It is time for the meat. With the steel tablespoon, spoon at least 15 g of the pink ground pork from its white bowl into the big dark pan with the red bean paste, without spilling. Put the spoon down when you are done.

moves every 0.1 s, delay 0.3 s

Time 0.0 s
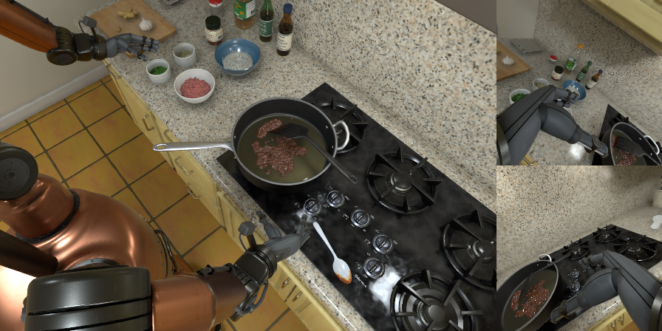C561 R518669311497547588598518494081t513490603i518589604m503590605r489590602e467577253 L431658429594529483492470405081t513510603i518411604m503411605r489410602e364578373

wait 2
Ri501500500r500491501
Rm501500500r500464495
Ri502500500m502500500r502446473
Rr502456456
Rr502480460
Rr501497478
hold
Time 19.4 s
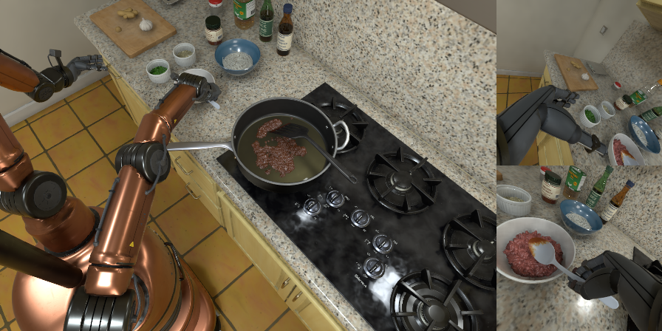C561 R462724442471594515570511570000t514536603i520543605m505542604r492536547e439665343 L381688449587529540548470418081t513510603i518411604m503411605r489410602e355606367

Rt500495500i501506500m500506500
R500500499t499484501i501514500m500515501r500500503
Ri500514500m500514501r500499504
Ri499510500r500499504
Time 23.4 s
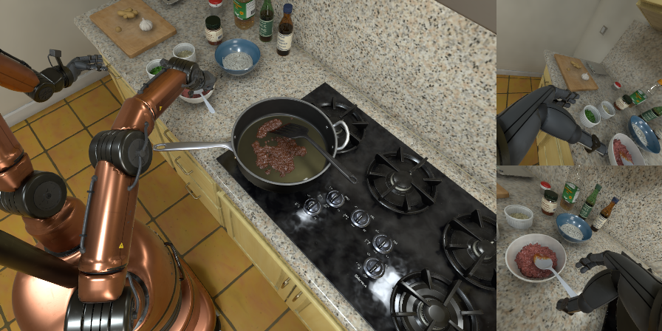C561 R460704436472595515570510570061t512503604i520576605m505576605r492534555e434645338 L381688449587529540548470418081t513510603i518411604m503411605r489410602e355606367

hold
hold
hold
hold
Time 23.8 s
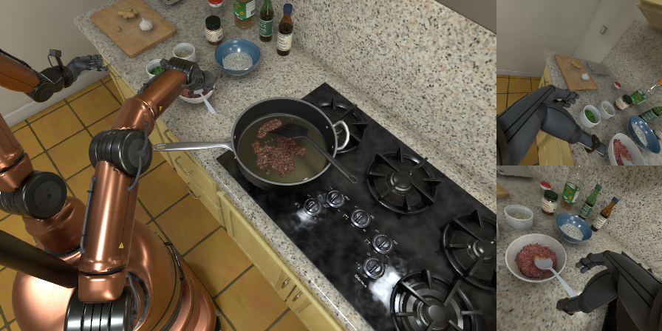C561 R460704436472595515570510570061t512503604i520576605m505576605r492534555e434645338 L381688449587529540548470418081t513510603i518411604m503411605r489410602e355606367

hold
hold
hold
hold
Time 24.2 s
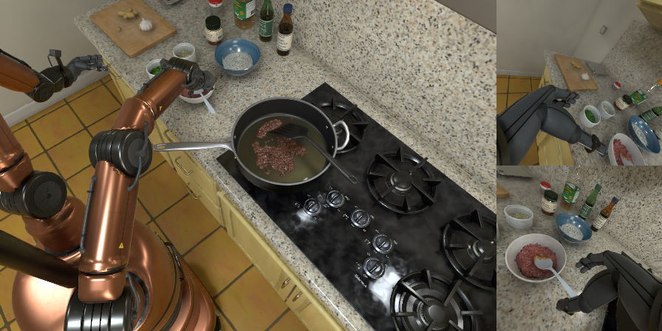C561 R460704436472595515570510570061t512503604i520576605m505576605r492534555e434645338 L381688449587529540548470418081t513510603i518411604m503411605r489410602e355606367

hold
hold
hold
hold
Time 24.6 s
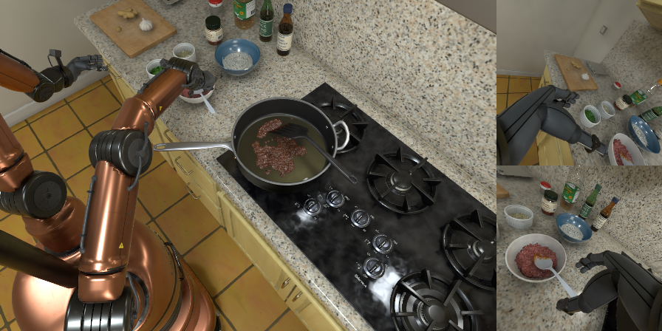C561 R460704436472595515570510570061t512503604i520576605m505576605r492534555e434645338 L381688449587529540548470418081t513510603i518411604m503411605r489410602e355606367

hold
hold
hold
hold
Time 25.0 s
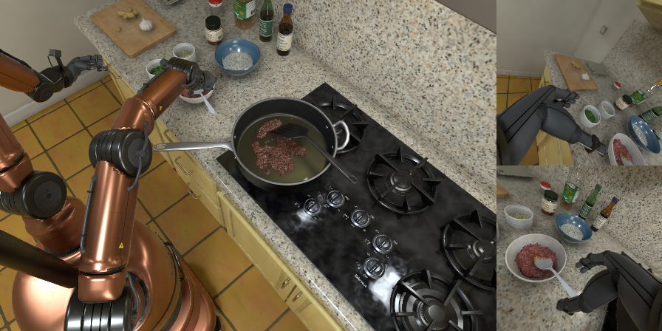C561 R460704436472595515570510570061t512503604i520576605m505576605r492534555e434645338 L381688449587529540548470418081t513510603i518411604m503411605r489410602e355606367

hold
hold
hold
hold
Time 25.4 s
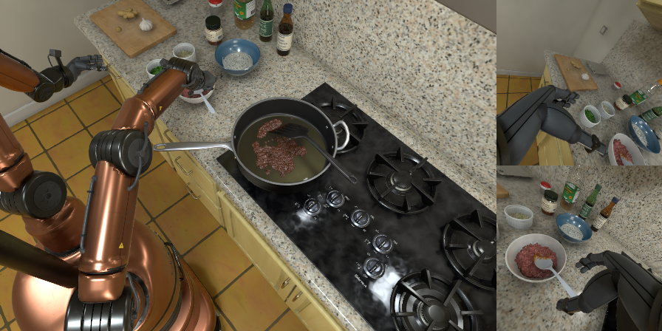C561 R460704436472595515570510570061t512503604i520576605m505576605r492534555e434645338 L381688449587529540548470418081t513510603i518411604m503411605r489410602e355606367

hold
hold
hold
hold
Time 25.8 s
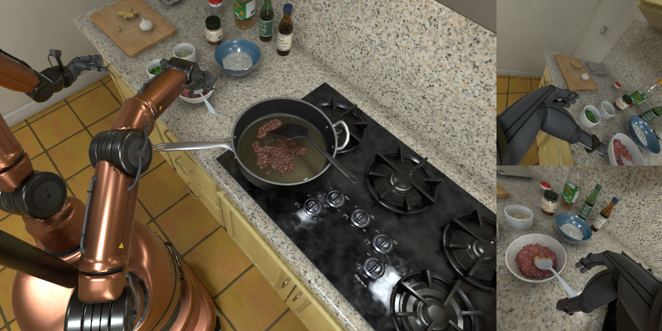C561 R460704436472595515570510570061t512503604i520576605m505576605r492534555e434645338 L381688449587529540548470418081t513510603i518411604m503411605r489410602e355606367

hold
hold
hold
hold
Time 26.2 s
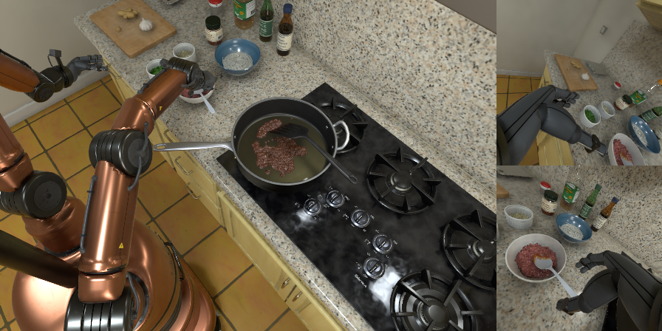C561 R460704436472595515570510570061t512503604i520576605m505576605r492534555e434645338 L381688449587529540548470418081t513510603i518411604m503411605r489410602e355606367

hold
hold
hold
hold
